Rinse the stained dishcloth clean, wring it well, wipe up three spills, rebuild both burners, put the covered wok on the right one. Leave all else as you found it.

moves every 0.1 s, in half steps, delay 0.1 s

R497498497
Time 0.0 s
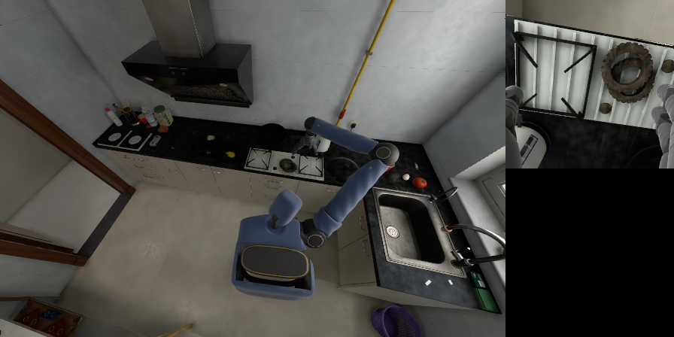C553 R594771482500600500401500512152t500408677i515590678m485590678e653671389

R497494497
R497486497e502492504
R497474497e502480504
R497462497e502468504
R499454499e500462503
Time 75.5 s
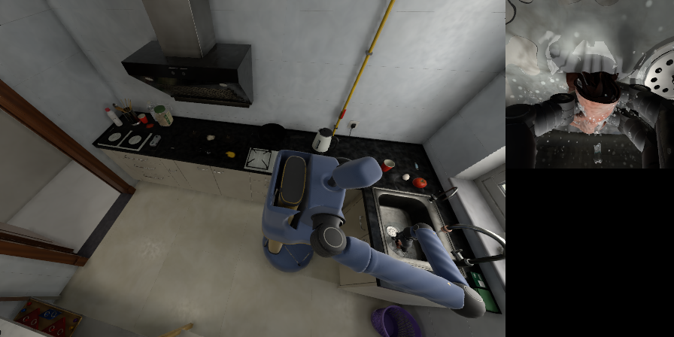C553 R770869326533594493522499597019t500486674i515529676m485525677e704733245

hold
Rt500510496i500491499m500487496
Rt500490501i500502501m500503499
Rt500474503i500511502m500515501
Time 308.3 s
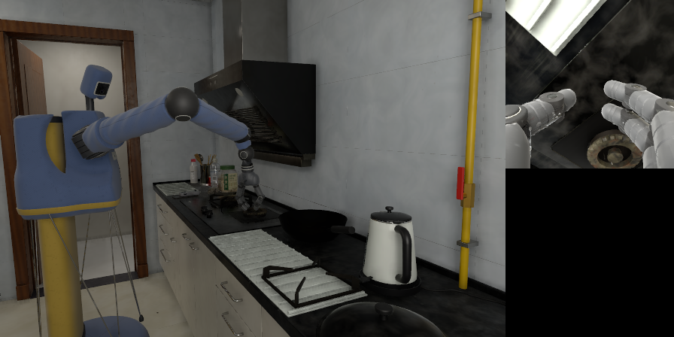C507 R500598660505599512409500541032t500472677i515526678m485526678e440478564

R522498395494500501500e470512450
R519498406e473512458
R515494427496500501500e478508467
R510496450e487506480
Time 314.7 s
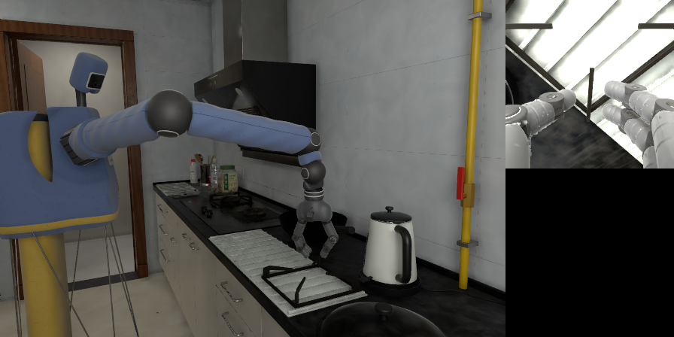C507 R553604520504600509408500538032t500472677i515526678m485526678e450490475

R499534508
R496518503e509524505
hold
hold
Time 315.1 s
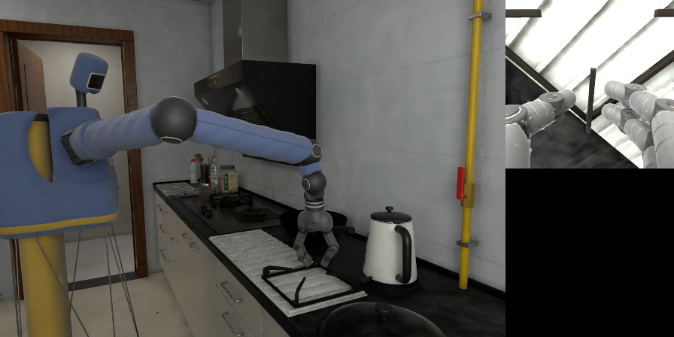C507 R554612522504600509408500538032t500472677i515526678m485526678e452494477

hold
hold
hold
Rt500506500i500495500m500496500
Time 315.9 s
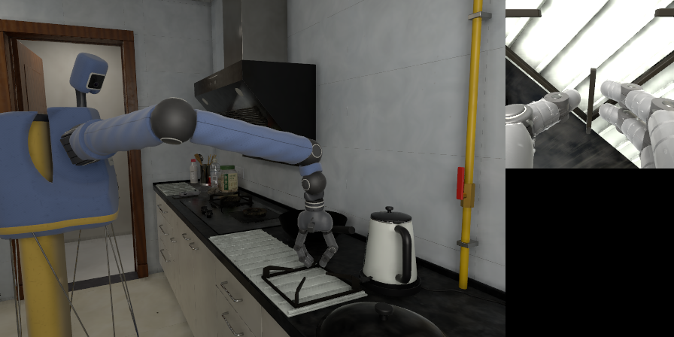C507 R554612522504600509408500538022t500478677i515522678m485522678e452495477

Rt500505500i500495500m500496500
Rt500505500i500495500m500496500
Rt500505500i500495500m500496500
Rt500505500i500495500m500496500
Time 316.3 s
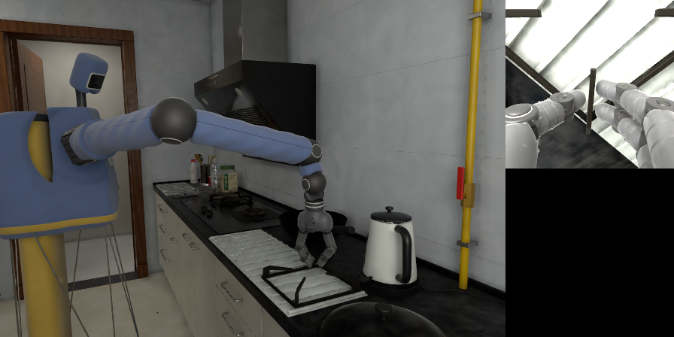C507 R554612522504600509408500538010t500484677i515516678m485518678e452495477

Rt500505500i500495500m500496500
Rt500505500i500499500m500496500
Rt500500499i500500499m500496500
Rt500502499i500498499m500499500
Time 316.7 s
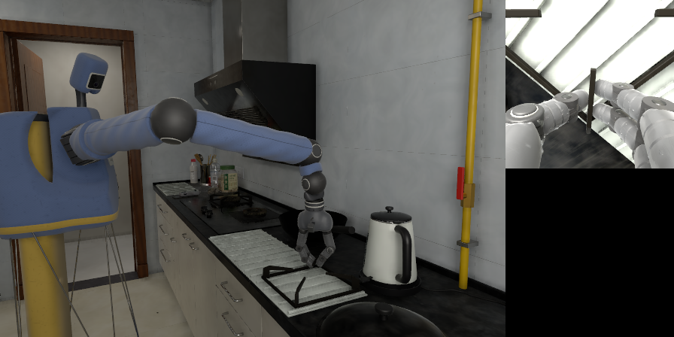C507 R554611522504600509408500539003t500488678i515514679m485514678e452495477

Rt500511495i500490496m500493497
Rt500521490i500483494m500486494
Rt500526486i500479491m500481491
hold
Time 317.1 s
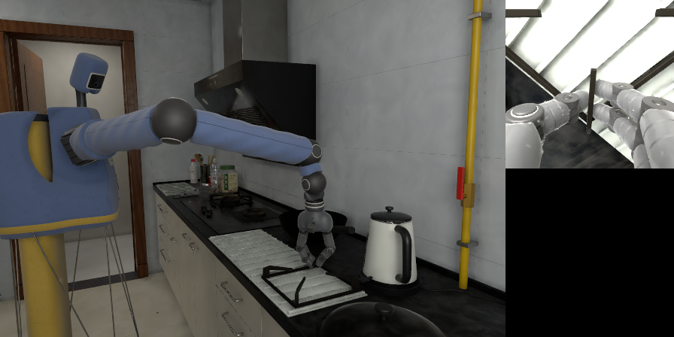C507 R554612522504600509408500539000t500490676i515512678m485513678e452495477

hold
hold
hold
R498492502
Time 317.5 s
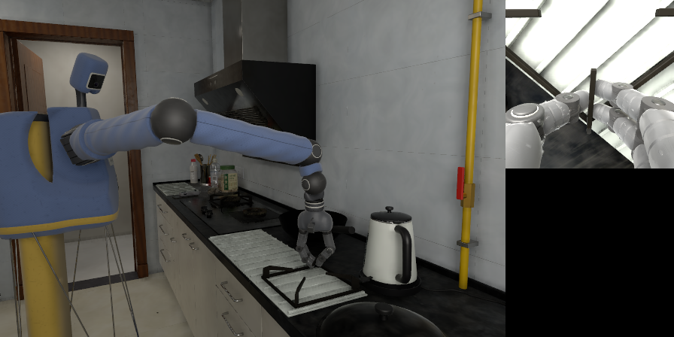C507 R554612522504600509408500539000t500490676i515512678m485512677e452495477

hold
hold
R496492501
hold
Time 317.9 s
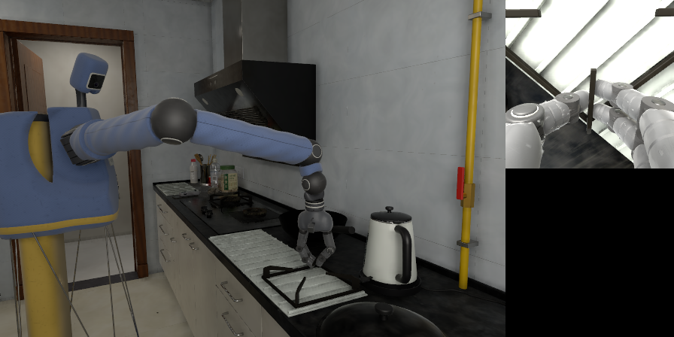C507 R554612522504600509408500539000t500490676i515512678m485512678e452495477

R496490501
R496480499506500497500
R495470495512500496500
R492462489513500494500
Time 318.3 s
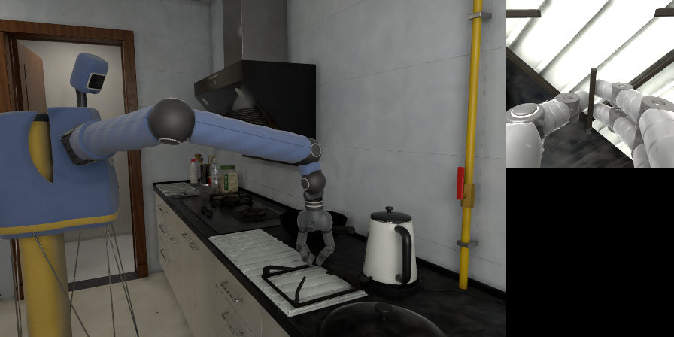C507 R554610522505599512408500539000t500490676i515512678m485512678e450495475

R492458489515500494500
R490448485519500493500
R489442482523500490500
R486440476527500490500
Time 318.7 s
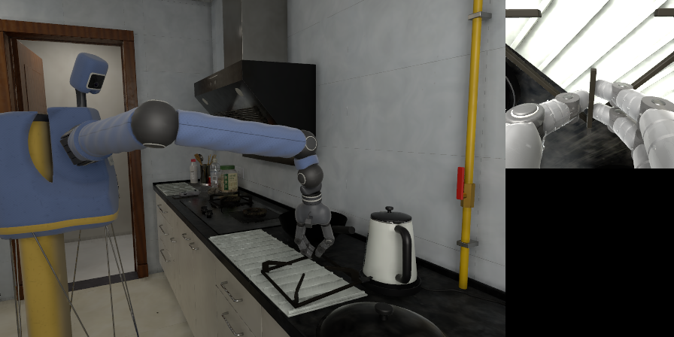C507 R553601519510597524408500539000t500490676i515512678m485512678e442497467

R485436472529500489500
R482434464530500487500
R479432459534500484500
R476430453536500484500
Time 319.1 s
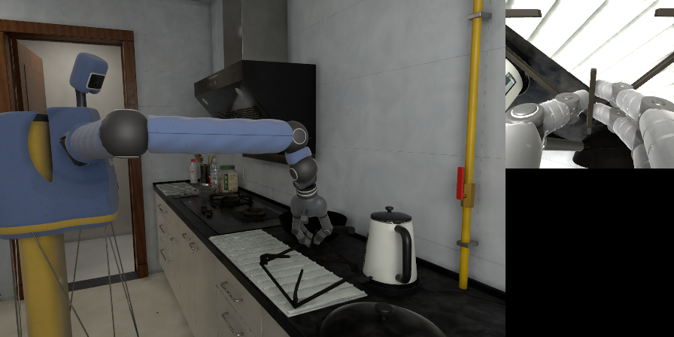C507 R550589513519588543408500539000t500490676i515512678m485512678e428502454

R473432448536500486500
R473438444536500486500
R472444442536500486500
R472450438536500484500
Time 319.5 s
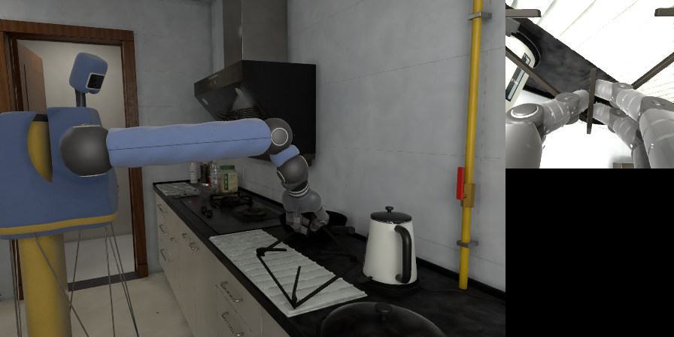C507 R546576502527572564408500539000t500490676i515512678m485512678e411511444

R469452434538500484500
R467458430538498484500
R466464428536498484500e455534487
R466470428536500486500
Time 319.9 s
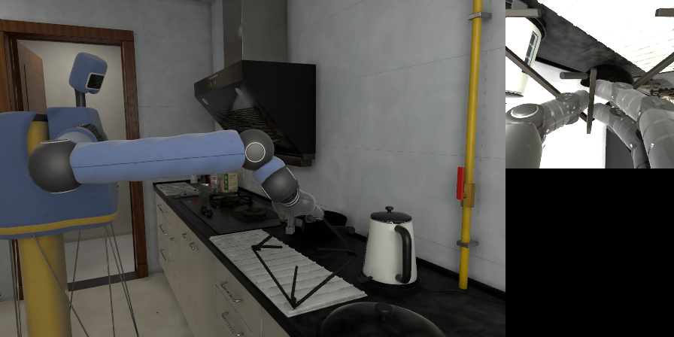C507 R540566488534549581408500539000t500490676i515512678m485512677e397519437

R469466432534500486500
R476446453525500490500
R483422484517500493500
R484422537
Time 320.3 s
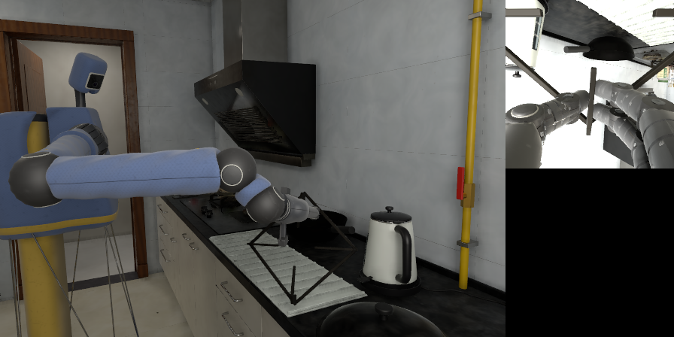C507 R535558476537528589408500539000t500490676i515512678m485512677e389525435

R480444576504498497500e484528499
R476470601e478538500
R475488607e478540500
R475496609500500500500e476534502
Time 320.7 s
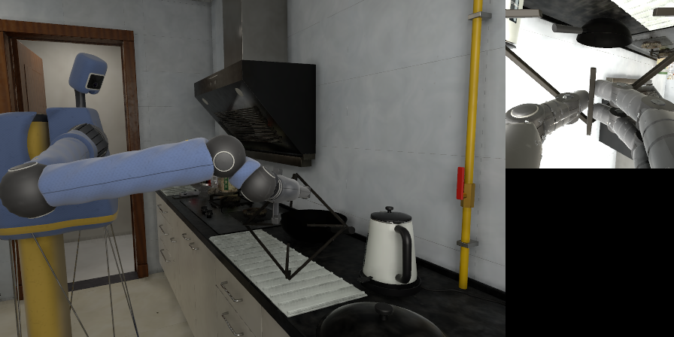C507 R531548492537525589408500538000t500490676i515512678m485512677e383531434

R473498610e482532501
R473496612e488526502
R474496614e492522503
R473494612e494516503
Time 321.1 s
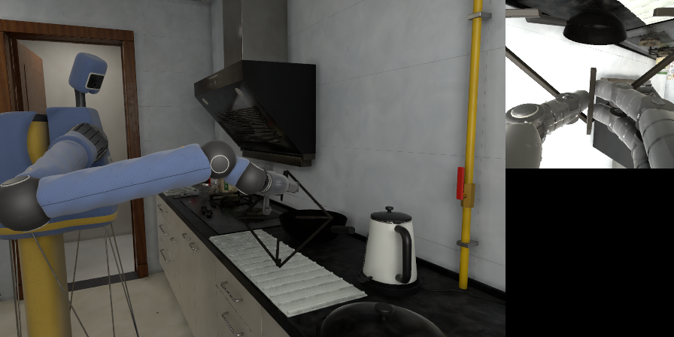C507 R526549515537525589408500539000t500490676i515512678m485512677e379538434

R471496612e501516504
R473496612e505508503
R475496611e509500503
R473496612e517496503
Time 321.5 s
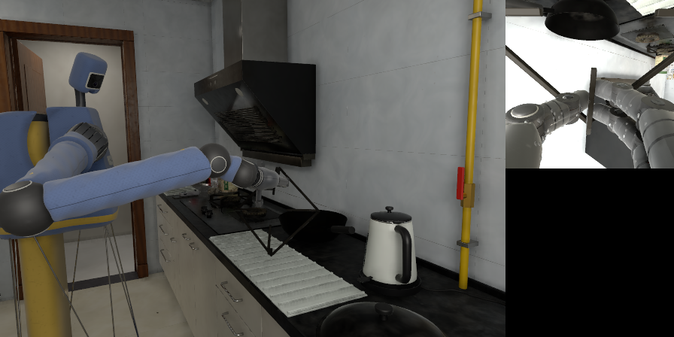C507 R521549539537525589408500539000t500490676i515512678m485512677e379542435

R473494610e519492503
R473496610e527484504
R475496611e533478505
R476496613e539468506
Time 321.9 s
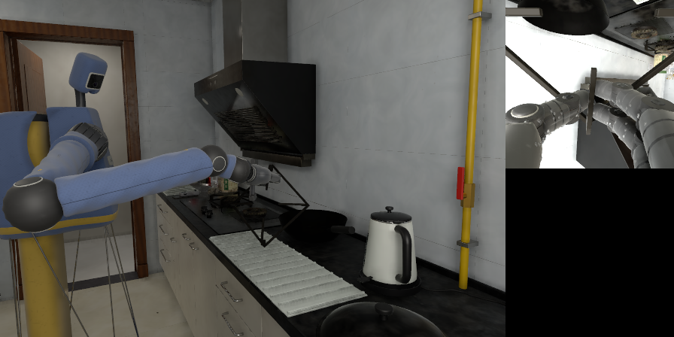C507 R516549562537525589408500538000t500490676i515512678m485512677e383540435

R473496612e544460507
R473498612
R473496610
R475496611t500524488i500479490m500481491
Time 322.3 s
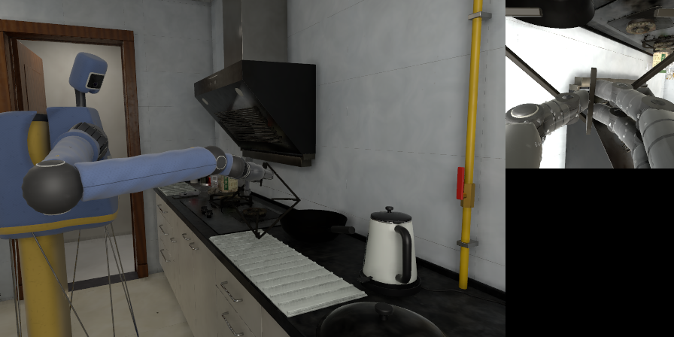C507 R512549586537525589408500538000t500490676i515512678m485512677e393531437

R475498611
R473498612
R473496612e586408545
R473496612e595402560
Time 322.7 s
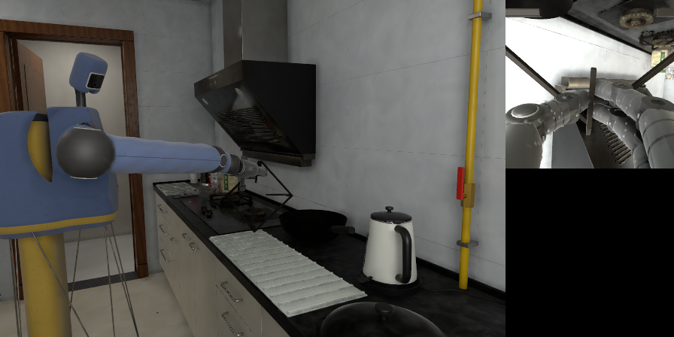C507 R507550609537525589408500538000t500490676i515512678m485512677e409512443

R476496613e599408571
R476498613e598420579
R474498614e597432590
R473496612e592440591
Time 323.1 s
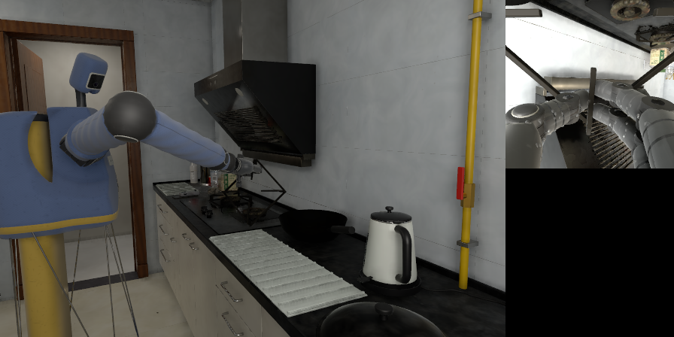C507 R502550633537525589408500538000t500490676i515512678m485512677e430492457

R475496611e589450597
R475498611e586458604
R473496612e580462609
R473496608e571488600
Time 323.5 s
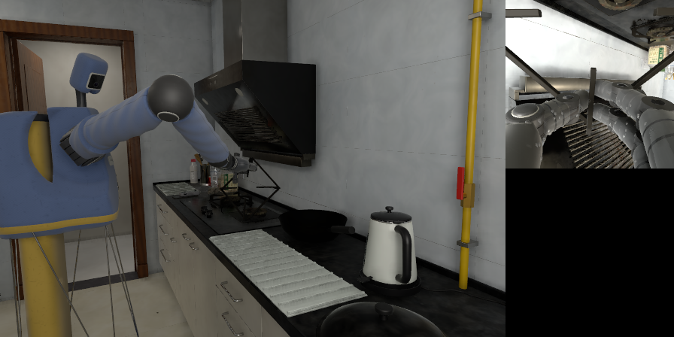C507 R497550656537525589408500538000t500490676i515512678m485512677e450480479

R474496605e566526581
R478496601e560556571
R479496595e554568560
R482496578e541564552
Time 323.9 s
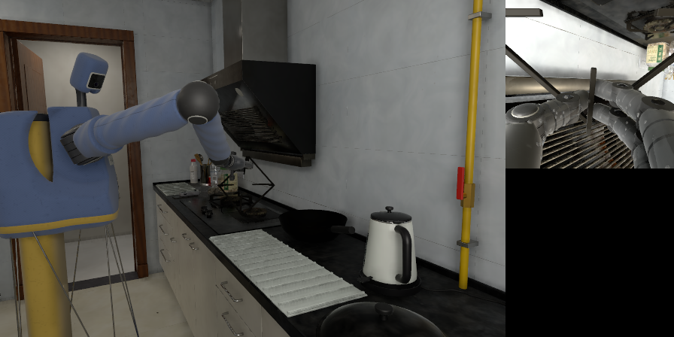C507 R492551678537525589408500538000t500490676i515512678m485512677e464482498

R487494555e527536540
R490494528
hold
R498494500
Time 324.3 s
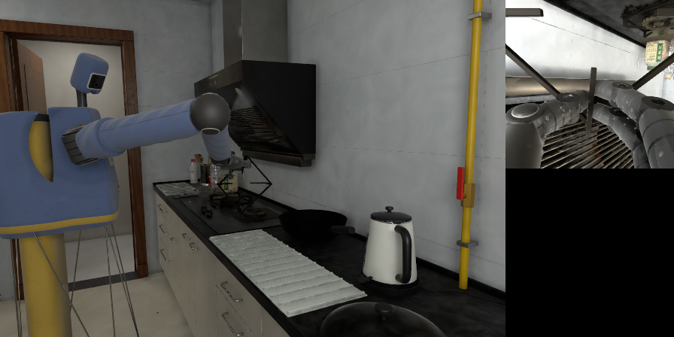C507 R490551688537525589408500538000t500490676i515512678m485512677e471490507

hold
hold
hold
R496496503
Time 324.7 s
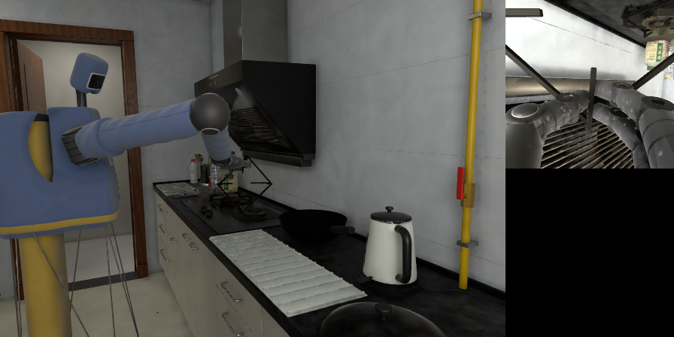C507 R490551688537525589408500538000t500490676i515512678m485512677e471490507

hold
R496496501
R498496500
hold
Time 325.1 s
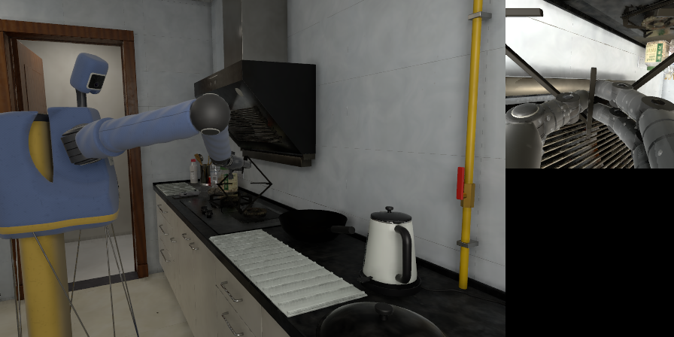C507 R490551688537525589408500538000t500490676i515512678m485512677e471490508

hold
R496516501
R494536501
R496546499e506538501
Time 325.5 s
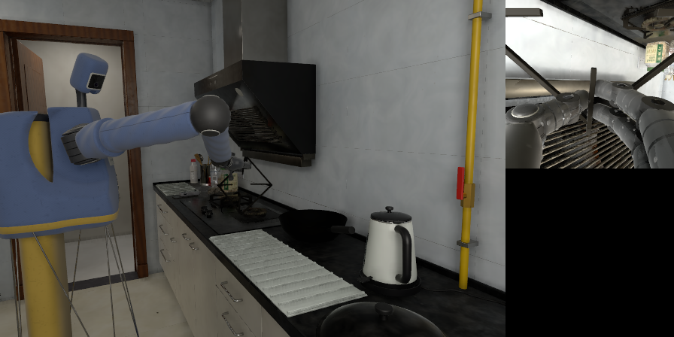C507 R490554688537525589408500538000t500490676i515512678m485512677e472491508

R498538502e507524505
R502528514494500503500e509502521
R507516531486500504500e515474540
R516508552477500508500e519442570
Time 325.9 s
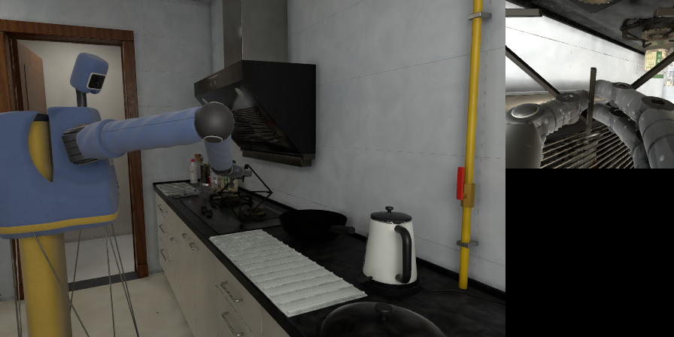C507 R491562690537528589408499538000t500490676i515512678m485512677e474496511

R523512567470500513500e521422596
R528516572466502514500e519414617
R530520574464502514500e515416629
R530526574464502514500e511430634
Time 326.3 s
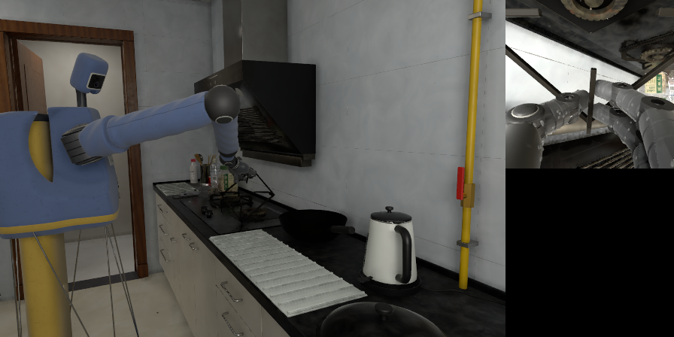C507 R497567704533549581408500538000t500490677i515512678m485512677e478481530

R528532572462502514500e507442643
R527536569462502514500e503456643
R525538567464500514500t500523487i500478489m500482491e497468644
R522544563464500514500e493480645
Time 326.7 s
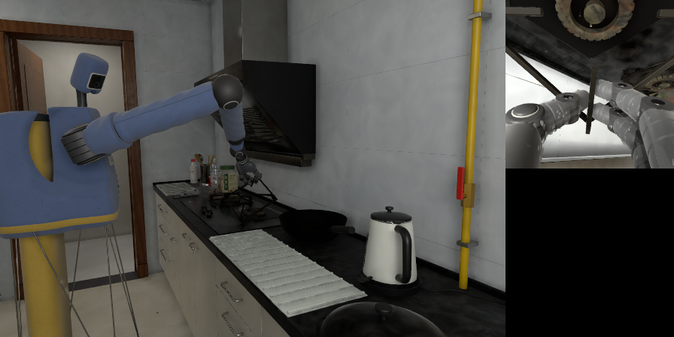C507 R503576718527572564408500538000t500490677i515512678m485512677e480469560

R521548557464500514500e491496645
R518550552466502514500e488508642
R517552546467502511500e483518636
R513552541469500511500e480524627
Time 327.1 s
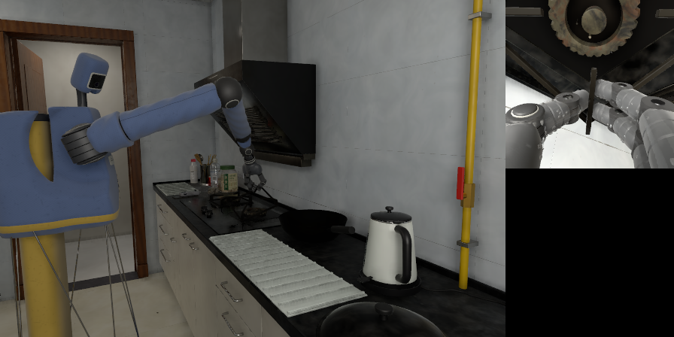C507 R508588730518588544408499539000t500490676i515512678m485512677e478466589

R512550535471500511500e477530621
R510542527475500508500e475530611
R505540521477500508500e475534599
R503534518481500505500e477536587
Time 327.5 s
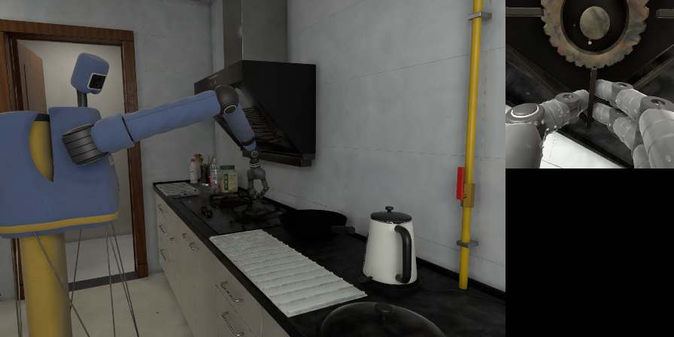C507 R510600736510596525408499538000t500490676i515512678m485512677e473471614

R504530514485500505500e478534576
R502526512486500504500
R502524510486500504500
R502522510486500504500
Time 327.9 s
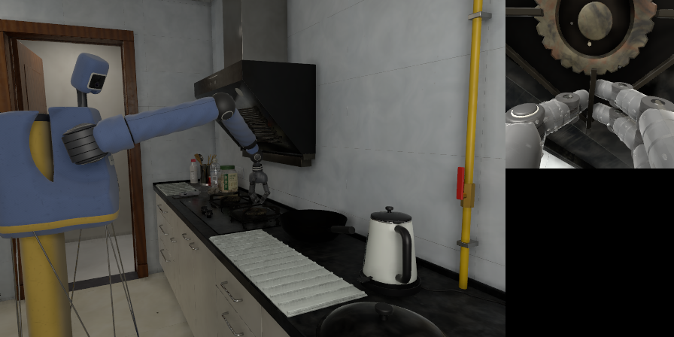C507 R511608739505599514408499539000t500490676i515512678m485512677e469477629

R501518508488500504500e481544558
R499510504492500501500
hold
hold
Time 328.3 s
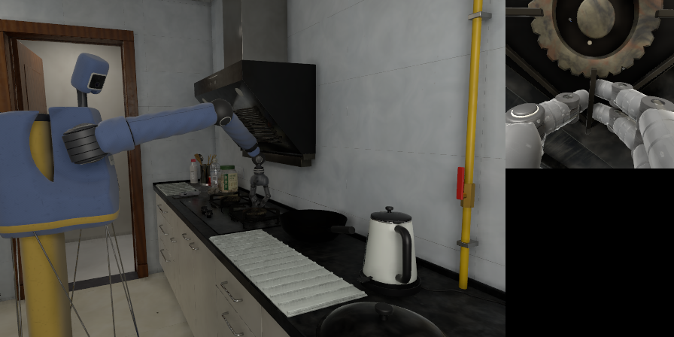C507 R512612740503600507408500539000t500490676i515512678m485512677e465483638

hold
hold
hold
hold
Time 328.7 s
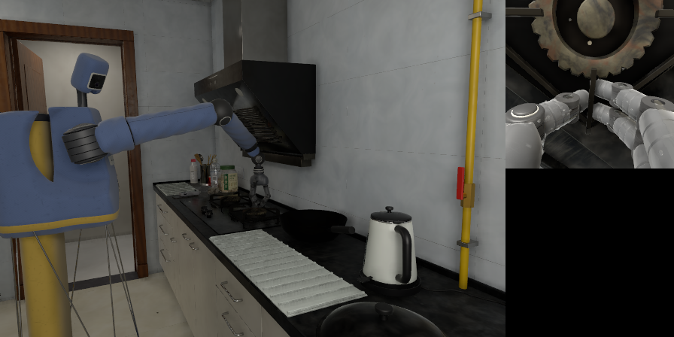C507 R512612740503600507408500539000t500490676i515512678m485512677e465483639

R498494498
hold
hold
hold
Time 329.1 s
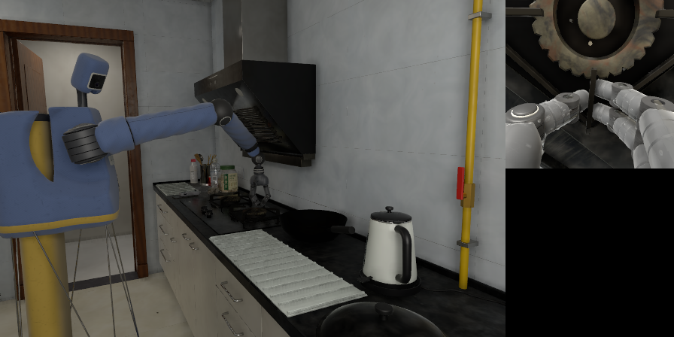C507 R512612740503600507408500539000t500490676i515512678m485512677e465483638

R496494499500498500500
R496494499500496500500e504520501
R497494496500494500500e506524501
Re504522501
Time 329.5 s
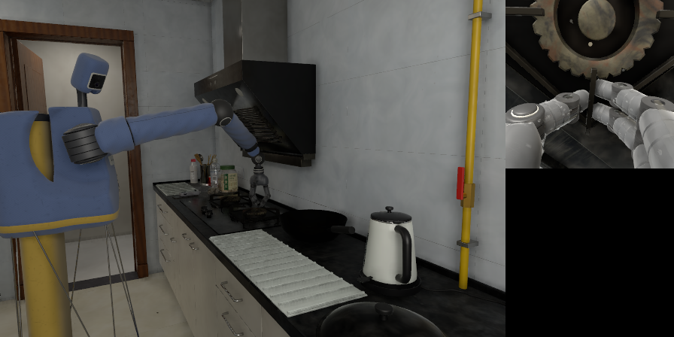C507 R512612739503600508407500537000t500490676i515512678m485512677e466484638

hold
R496494501500498500500
hold
hold
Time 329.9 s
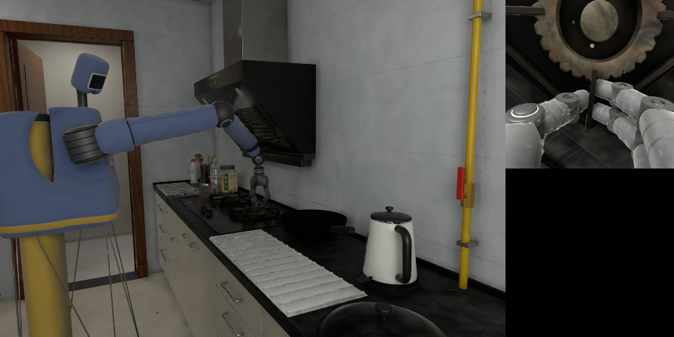C507 R512612739503600508407500536000t500490676i515512678m485512677e467485637

R498498500t500518492i500482492m500487495
Rt500506498i500494498m500495499
Rt500499500i500501500m500501500
Rt500498500i500502500m500502500
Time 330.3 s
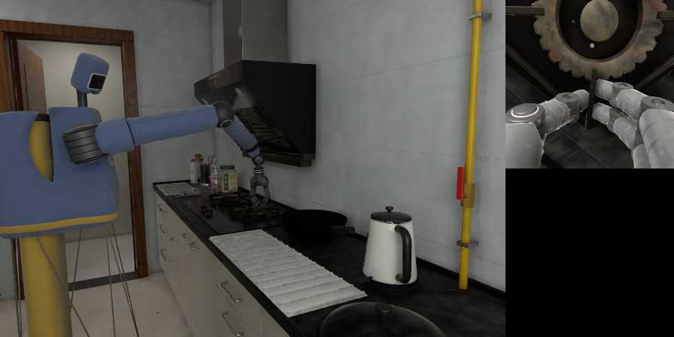C507 R512612739503600508407500536001t500489677i515513679m485513678e467486637

Rt500497499i500503499m500503499
Rt500497499i500503499m500504499
Rt500487499i500510499m500511500
Rt500489500i500508500m500508501
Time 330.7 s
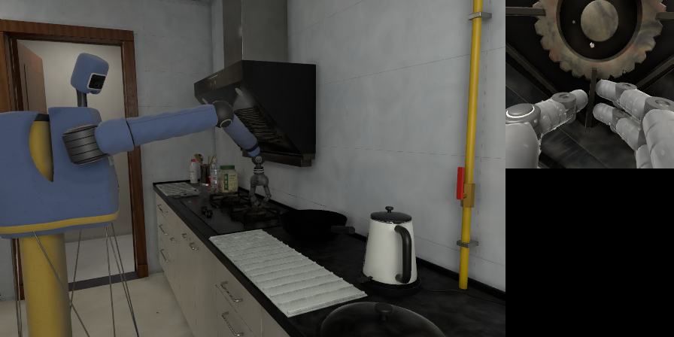C507 R512612739503600508406500535009t500485676i515516678m485516677e467485637

hold
hold
hold
hold
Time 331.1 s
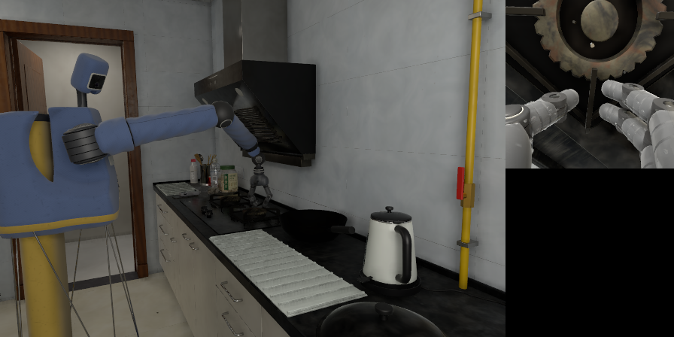C507 R512612739502600508406500535026t500475676i515523678m485523678e467485637

R494472499502500498500
R487450494506502497500
R473444486515504494500
R458454478525504490500
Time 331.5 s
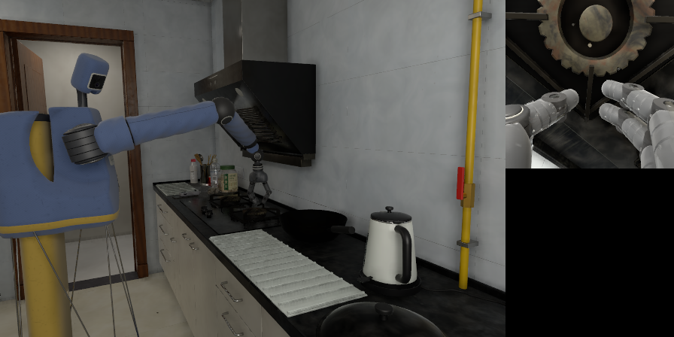C507 R510606738504599511407500536026t500475676i515523678m485523678e468482633

R458460478525504490500
R465470483521502493500
R477482494
R490492500504500501500
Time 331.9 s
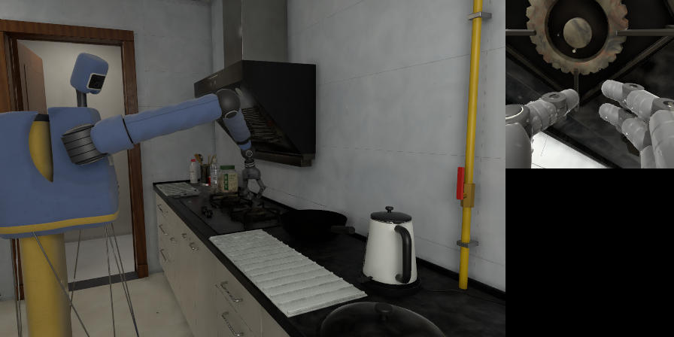C507 R503598734512596526408501538026t500475676i515523678m485523678e475476613

R496498503502500502500
R498500500
hold
hold
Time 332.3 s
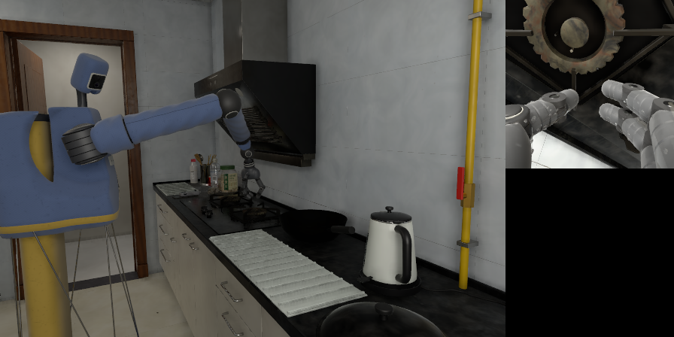C507 R503598735511595528408500539026t500475676i515523678m485523678e476476610

hold
R496496503
hold
hold
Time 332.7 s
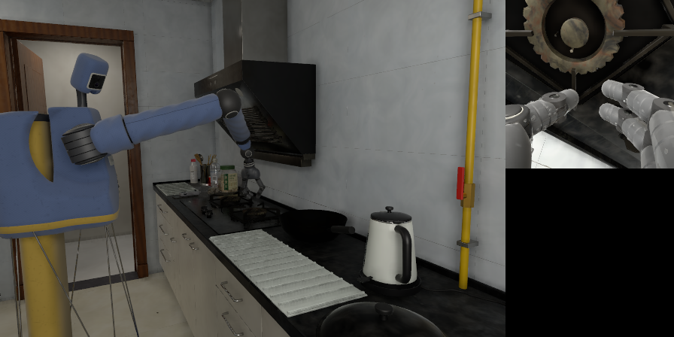C507 R503598735511595528408500538026t500475676i515523678m485523678e476476610

hold
Rt500498501i500502501m500502501
Rt500485505i500515504m500515504
Rt500461507i500533505m500533505
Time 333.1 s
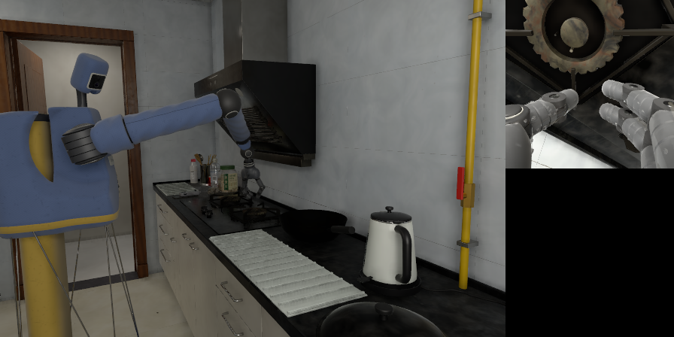C507 R503598735511595528408500538028t500474677i515525679m485524679e476476610

Rt500444501i500553501m500554501
Rt500450495i500552496m500552496
Rt500472494
Rt500486496m500516496
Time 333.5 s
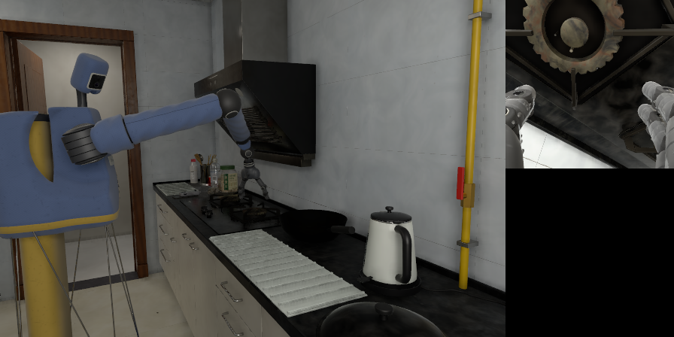C507 R503598735511595528408500538142t500416679i515581681m485581681e476476610

Rt500494497
Rt500496498i500502499
R495494493500502500500t500506500i500494500m500493500
R489482471499510506500t500513500i500489500m500488500e504490477
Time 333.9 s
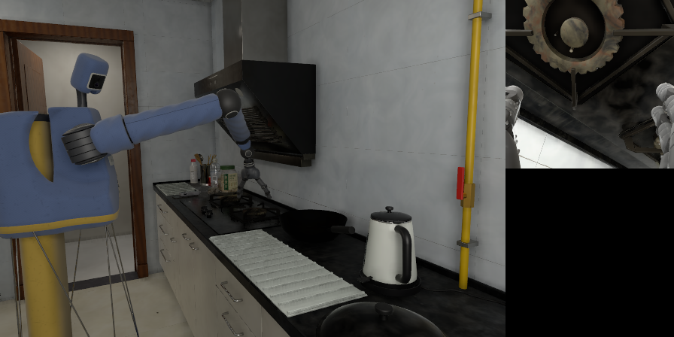C507 R502598735511595528408500539152t500408676i515590678m485590678e476476610

R485466446500518510500t500513500i500489500m500489500
R484454424501524516500t500510499i500490499m500490499
R479450410501528518500t500507500i500490500m500489500
R479446406501530520500t500506500i500489500m500489500e512484401
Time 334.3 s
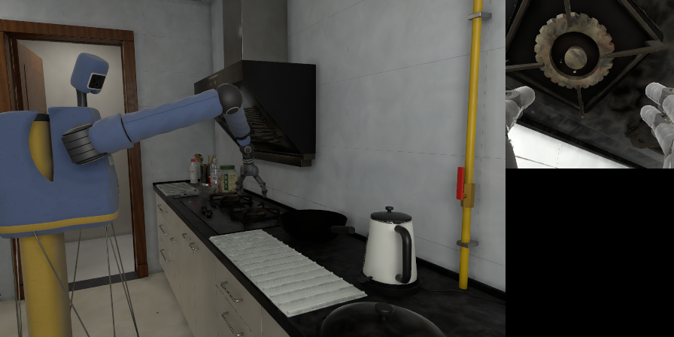C507 R500591722507596527414492551129t500423677i515575678m485574678e478472599

R477446406501530520500t500506500i500489500m500489500
R477446406499530520500t500506500i500489500m500489500
R477446406500530522500t500507500i500489500m500489500
R477446406500530522500t500508500i500489500m500489500e500494397
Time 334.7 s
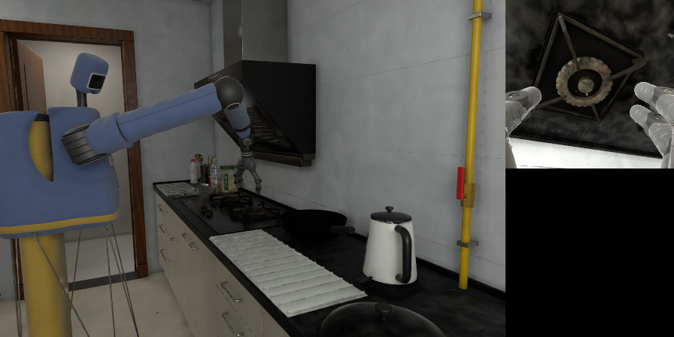C507 R495580702500596527430481568108t500431677i515561678m485561678e480468577

R477448405499530520500t500509500i500489500m500489500e495494395
R477446405499530520500t500509500i500488497m500488496e491496394
R479448404500530522500t500509500i500488492m500488491e487502395
R482450404500530522500t500509500i500488487m500488485e483506393
